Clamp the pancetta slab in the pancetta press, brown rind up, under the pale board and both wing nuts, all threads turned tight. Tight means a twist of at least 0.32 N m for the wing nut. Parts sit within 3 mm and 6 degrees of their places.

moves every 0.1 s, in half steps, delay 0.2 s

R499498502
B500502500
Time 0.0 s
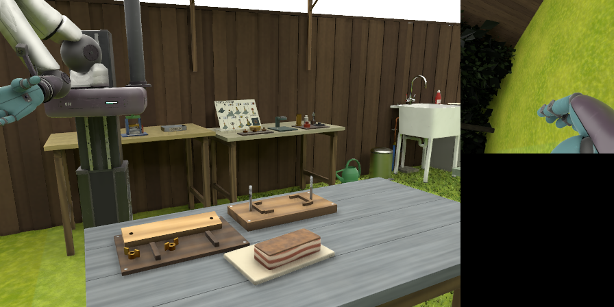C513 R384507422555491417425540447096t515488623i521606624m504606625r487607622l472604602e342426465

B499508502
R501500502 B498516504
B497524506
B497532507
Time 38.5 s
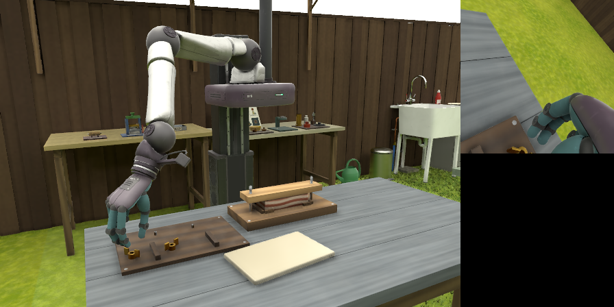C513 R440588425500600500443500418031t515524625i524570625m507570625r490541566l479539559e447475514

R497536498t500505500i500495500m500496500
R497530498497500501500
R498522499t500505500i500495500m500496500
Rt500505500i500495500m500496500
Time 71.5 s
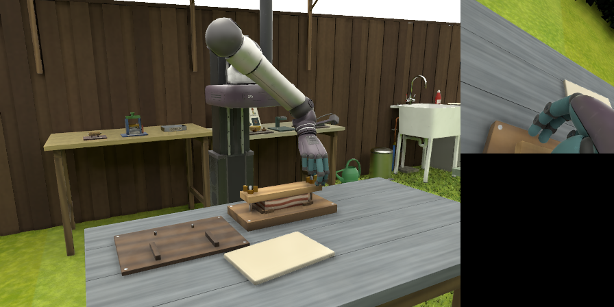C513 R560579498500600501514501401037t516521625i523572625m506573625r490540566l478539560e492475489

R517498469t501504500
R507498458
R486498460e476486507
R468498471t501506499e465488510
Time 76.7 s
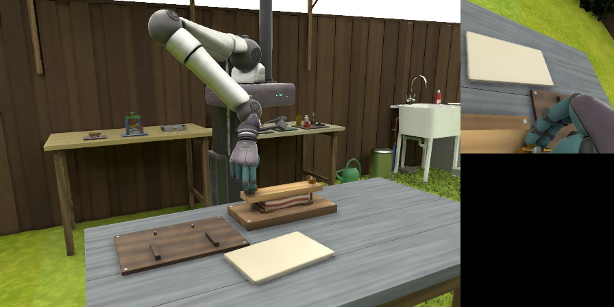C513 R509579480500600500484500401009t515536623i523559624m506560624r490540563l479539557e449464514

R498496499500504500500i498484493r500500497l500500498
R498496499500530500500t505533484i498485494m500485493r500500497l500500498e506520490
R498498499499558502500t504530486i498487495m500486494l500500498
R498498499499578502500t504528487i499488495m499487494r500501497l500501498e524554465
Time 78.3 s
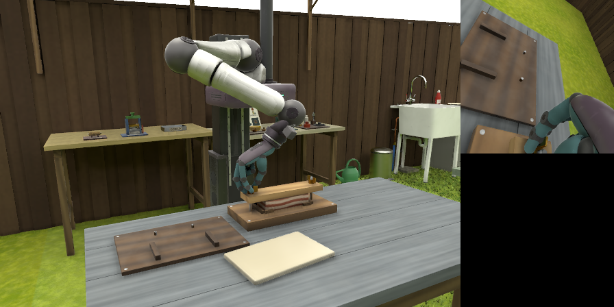C513 R510579477500600498400500498003t495540620i522549622m512566627r490543556l478542551e463485501

Rt520503503i501505502m495491497r500499502l501499502
Rt519505502m496490497r500498503l501499503
R499500506
R497500510504498500500t515506501i500501501m496491497r500500502
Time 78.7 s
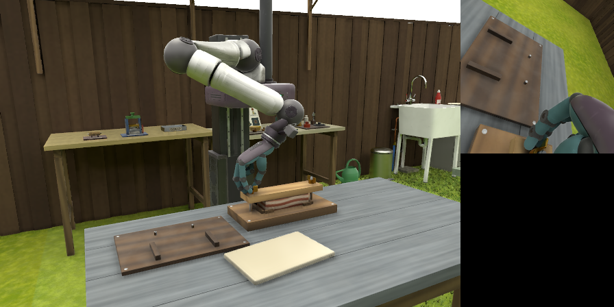C513 R510578478500600497401499486008t496537621i523554624m510566627r490542557l479541552e462485502

R495502518504482500500t514499502i500507501m497496498r500500503l501499502
R493504521506468501500t512490502i500514501m497503498r500500504l500499504
R494504519506460501500t511487502i500515500m498507498r500500504
R495498518504460500500t513486502m497507498r500500502l500500503
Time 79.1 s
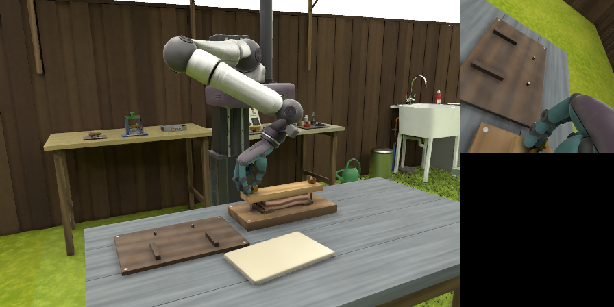C513 R510578478500600498402499479012t499535622i523559625m510566627r490542561l479540555e461485502

R494488515504458500500t515486502i500505500m497508499r500500502e487470511
R493478512502462501500t515491501m496507500e483466514
R494468510502468501500t506498500l500500501e483460514
R505460507500470500500t499502500m496500500r500499501e491458511
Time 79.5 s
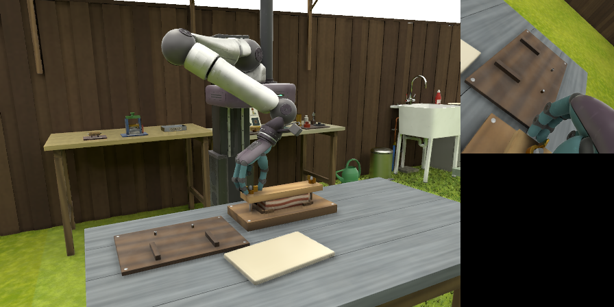C513 R509577480500600500413500451040t517518624i524572625m508575625r490541565l479539559e459478504

R521458507500468500500t496503500m499498500e499458506
R538462514500462500500m501497500r500499501e510464499
R557474520500460500500e524478486
R571486528500458500500e534492475
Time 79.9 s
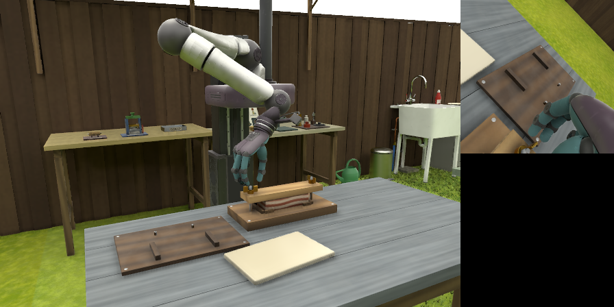C513 R511571481500600500422500437038t516520624i524572625m505574625r490541566l478539559e457472505

R579494530500458500500e544502470
R581496531500456500500e547504469
R582498534500456500500e550504468
R580496533500456500500e555508471
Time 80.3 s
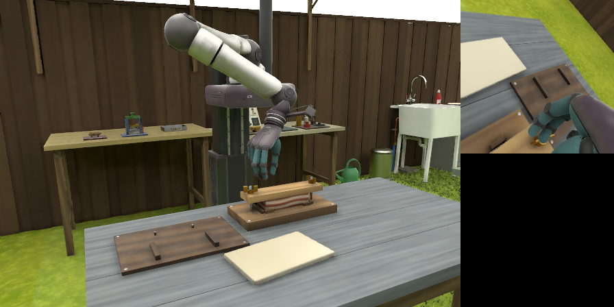C513 R525569486500600500444500417036t515521624i524572625m506572625r490540566l478539559e465470500

R581496531498458499500
R579498530498458499500
R579502530501458498500
R570514527501462498500e548514479
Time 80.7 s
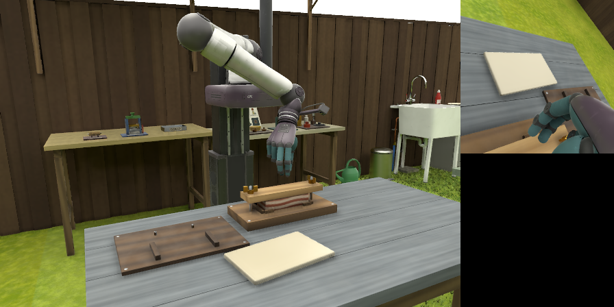C513 R540568491500600500467500405036t515521624i524572625m506572625r490540566l478539559e475471495

R553536520500472500500e543536480
R534552512500482500500
R518554505
R507540504
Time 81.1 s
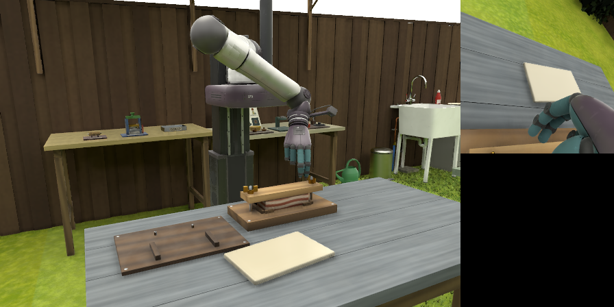C513 R550572494500600500485500401036t515521624i524572625m506572625r490540566l478539559e482473492

R505520512
R509504521
R515498527
R520498525
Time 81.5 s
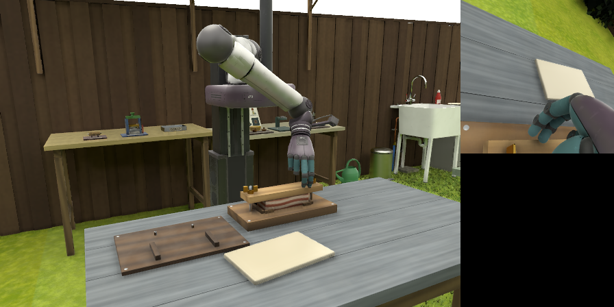C513 R552579496500600500487500401036t515521624i524572625m506572625r490540566l478539559e487480490

R526498519e526520494
R529498509m500500501
R530498499t501498501
R527498492500494500500t502498501
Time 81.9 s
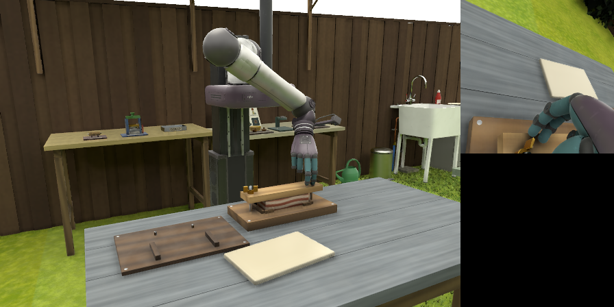C513 R555579499500600500487500401034t514523624i524572625m506572625r490540566l478539559e490482489

R522498494500478500500t504498501
R511500501498466499500t508498501
R494500515499458497500t511499501e474468506
R483502523499462497500t512500501e470476509
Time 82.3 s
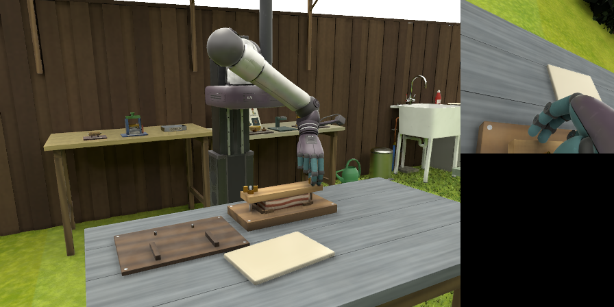C513 R559578498499600500495500400037t507520624i524572625m507572626r490540566l478539559e493482488

Rt510501500e478486506
R490500510500490500500t502502500
Rt497501499
Rt495501499
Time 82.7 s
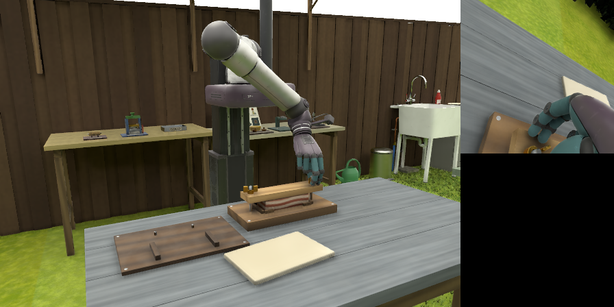C513 R557579501500600500515500401037t520520625i524572625m507572626r490540566l478539559e489477489

hold
R499500502500494500500t499502500i500499500m500498499
R499500502500480500500t500511498i500495499m500494498r500500498l501500499
R500500500500466500500t500508500i500491500m500490500r499500500l501500500e480472507
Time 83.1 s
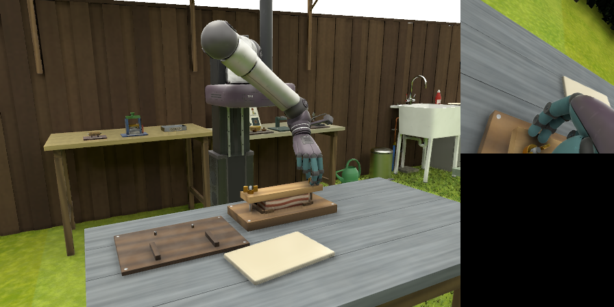C513 R557579501500600500515500401036t515522624i524572625m507572626r490540566l478539559e489477489

R499500502500460500500t499509501i500489501m500489501r500500501
R499500502500464500500t500503501i500495501m500496501r500500501l500500501
R498500503500478500500t501512496i499495498m499495497r500500499l500500499
R499500502500490500500t503525489i498491495m499490493r500500497l500500497
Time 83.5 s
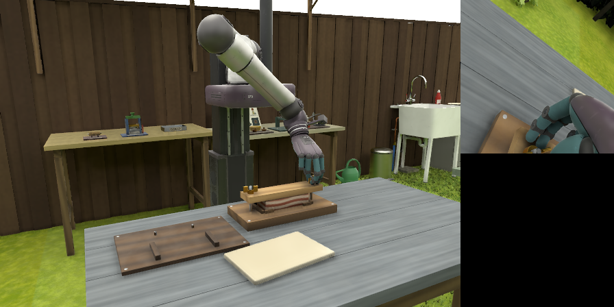C513 R557579501500600500536500407016t515531625i524562626m507562626r490540566l479539560e486471491

Rt503528487i498489495m499487493
Rt502524490i499491497m500489495r500500497l501500497
Rt502526488i499490496m500488495r500500497
Rt503529486i498488495m499486494l501501498
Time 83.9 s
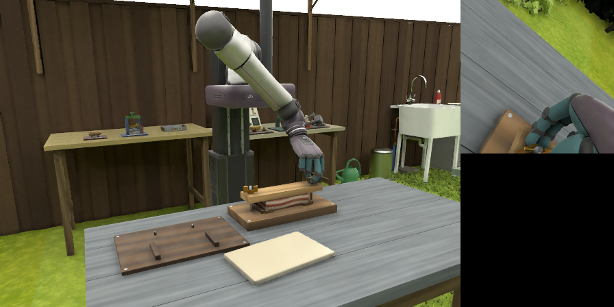C513 R557579502500600500541500409009t516536623i523559624m506560623r490540563l479539557e486470491

Rt503531484i498487495m499486493r500500497l500500498
R499498497500516500500t503534483i498484494m499482492l500500498
R499498497500544500500r500501497l500500498e517538491
R501498498498570499500i497486494m498483492l500501498
R502498501498584499500t503531485i497489495m497485493r500501498
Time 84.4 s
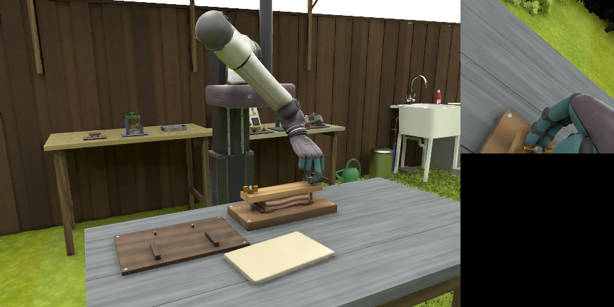C513 R557579501500600500536500407008t516535623i524557624m508560624r490540559l479540554e487472490

R498498499500590500500t505528488i498492497m497487494r500501498l500501499e542582491
R494498499499592502500t508525489i499495498m499487494l500501499e535584494
R491500500501592503500t507524491i499499500r499501499
R490500501501592503500t511523491i500501500m498486494r499502499e545552497
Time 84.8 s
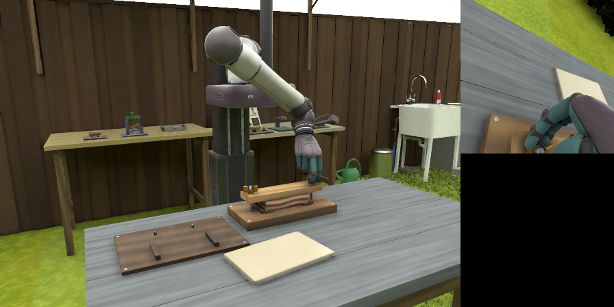C513 R558579501501600500489500401008t510535623i523553622m507563625r490541557l478541552e494486488

R489500503502582501500t510523492i499496499m497484494e549516495
R489500503500564500500t510522493i499496499e544494495
R491500504500548500500e534490496
R492500502501538503500t505521492m498487495e525488496
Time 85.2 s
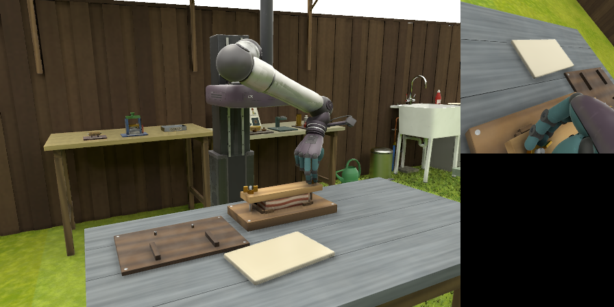C513 R558579501501600500442500419008t510535623i523553623m508563625r490543556l478542551e502491488

R494500503501534503500t503518493i499496498m498489496e527488497
R493500505502532501500t502516495i500497499m498490497e520486497
R493500505502540501500t502515495e524482497
R493500505502558501500e531470497
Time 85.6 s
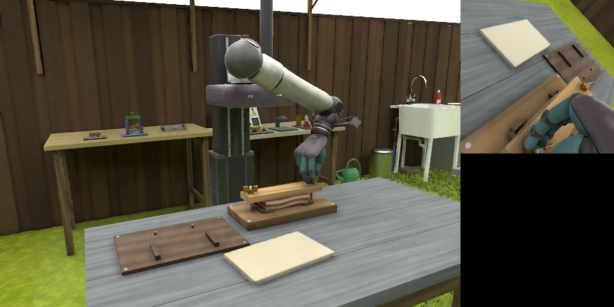C513 R558579500500600500425500434008t512535624i523554623m507562626r490543556l478542551e506489487

R493500505502576501500t500515495i499497499m499491496e544464499
R494500506500586500500t499514495i499498499e528478499
R496500507500590500500t499513495m499492497
R496500507502592501500
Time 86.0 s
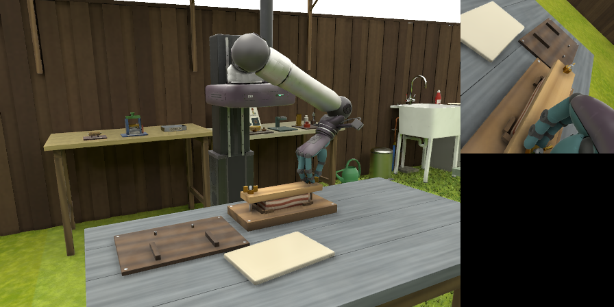C513 R558579500500600500409500458009t513535624i523554624m507562626r490543556l478542551e511485487

R497500510503592499500t502515495m499489496
R498500512503592499500t509519494i499498499m498486495e464536503
R498500515503590499500t511519494e459538505
R500500516503592499500e453536506
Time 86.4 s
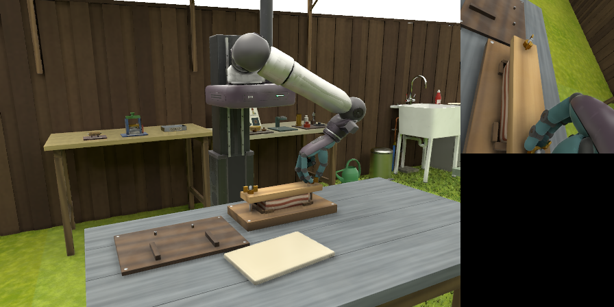C513 R557579499500600499401500511009t505535623i523553623m508564626r490543556l478542551e510486487

R502502517504584497500t515516496i500499500e455532507
R505502519504566497500e459526507
R503498504500478500500e514498499
hold
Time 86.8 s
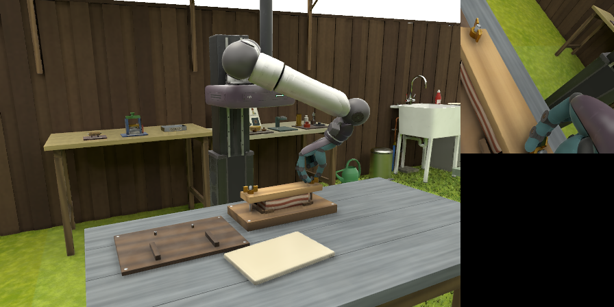C513 R556579499498600498419500558003t494539619i522551622m512564626r490543556l478542551e502491487

hold
R501498507501500498500t521510500i501501501m496487495
R501500507t520504502i501504502m496490497r500499501l501500501
R503500511504500497500t516503502i501505502m496491497r500499502
